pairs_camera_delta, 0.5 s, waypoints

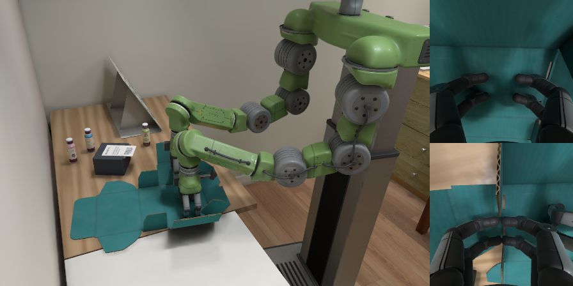R -128 110 1264, -6 87 49, 25 49 -84, 2, tips 19 -10 130, 18 8 129, -18 7 130, -18 -7 131. L -86 217 1165, -4 86 52, 25 51 -82, 40, tips 18 28 130, 18 -28 131, -18 -28 131, -18 27 130. Base. Camera 773, 2 -87 -50

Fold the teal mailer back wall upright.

R: position x=-10 y=-36 z=-24 rotation rx=+0.0 ry=-0.1 rz=+0.1 grip=+16 thumb thumb_x=+0 thumb_y=-7 thumb_z=+1 index index_x=+0 index_y=+9 index_z=+1 middle middle_x=+0 middle_y=+9 middle_z=+0 ring ring_x=+0 ring_y=-9 ring_z=+0 | L: position x=+2 y=+15 z=+8 rotation rx=+0.8 ry=+0.3 rz=-0.2 grip=+1 thumb thumb_x=+0 thumb_y=+1 thumb_z=+4 index index_x=+0 index_y=+0 index_z=+1 middle middle_x=+0 middle_y=+1 middle_z=+0 ring ring_x=+0 ring_y=+7 ring_z=+4 | base forward=+0 left=+0 turn_left=+0.0
